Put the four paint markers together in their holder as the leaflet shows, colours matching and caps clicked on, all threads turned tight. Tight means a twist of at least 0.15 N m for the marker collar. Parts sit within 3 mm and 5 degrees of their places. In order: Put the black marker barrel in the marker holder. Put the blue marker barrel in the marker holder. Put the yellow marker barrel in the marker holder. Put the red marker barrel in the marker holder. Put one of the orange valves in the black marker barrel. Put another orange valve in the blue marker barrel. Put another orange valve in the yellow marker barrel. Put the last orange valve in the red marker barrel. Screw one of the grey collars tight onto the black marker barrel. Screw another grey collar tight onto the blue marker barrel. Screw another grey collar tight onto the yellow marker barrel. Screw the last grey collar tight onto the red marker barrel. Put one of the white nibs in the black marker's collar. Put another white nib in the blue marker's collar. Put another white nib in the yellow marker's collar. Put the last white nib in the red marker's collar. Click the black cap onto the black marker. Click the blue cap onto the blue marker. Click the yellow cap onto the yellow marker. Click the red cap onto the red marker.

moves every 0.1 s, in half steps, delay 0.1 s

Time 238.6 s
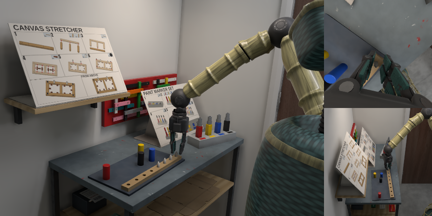C515 R522633563501600500597499474024e612501538

R499506498
hold
hold
R500500500500500500476
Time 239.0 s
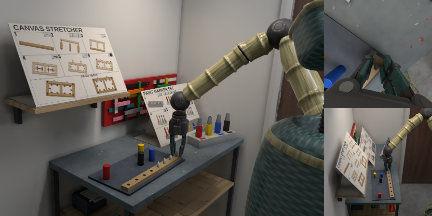C515 R522634563500600500597500474024e612501539

hold
hold
hold
hold
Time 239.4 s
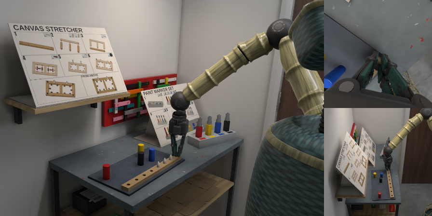C515 R522634563500600500597500474011e612502539

hold
R500484500
R500466500
R500444500500496500500e528482489
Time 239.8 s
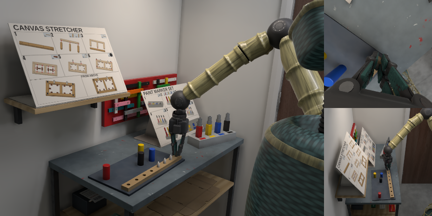C515 R522632564500600500597500474011e613501539

R504428505500494500500e541482490
R521424524500490500500e557488496
R538430545500486500500e569496504
R552442563500484500500e574506513
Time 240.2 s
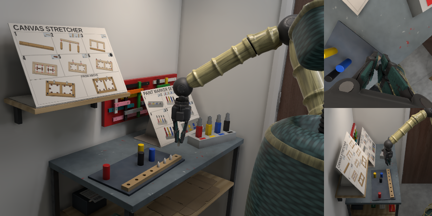C515 R526615568500600500598500481011e626498537

R558452573500484500500e574512517
R562462578499484498500e571518521
R566468581499484498500e566522518
R566472581502484499500e561524518
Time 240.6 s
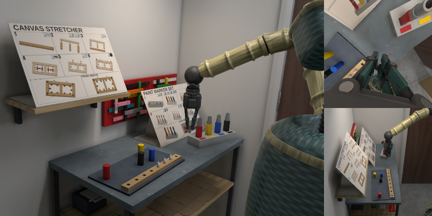C515 R540606585500600499600500493011e642502541

R566474581502484499500e559524517
R566474581502484499500e554526517
R566476581501484497500e549526515
R566474581499484498500e545526514
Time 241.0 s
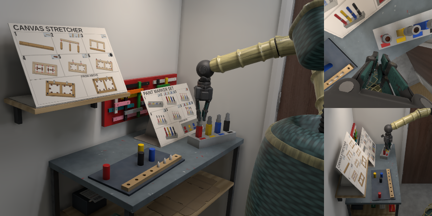C515 R555601603500600500600500506011e654508545

R566472581500484500500e542526513
R566472581502484499500e538526513
R566474581502484499500e531526513
R566476581502484499500e525526514
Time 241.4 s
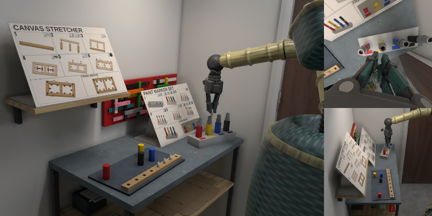C515 R568595618499600500599501516011e661512547

R566474581502484499500e521526513
R566474581501484497500e514526514
R565476579501484497500e509524516
R557486572502486499500e504522516
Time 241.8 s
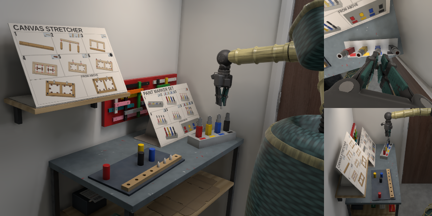C515 R583590636500600500596500528011e666518550

R548494560502488499500e502522514
R534512542502492499500
R519526525502494499500
R506526510
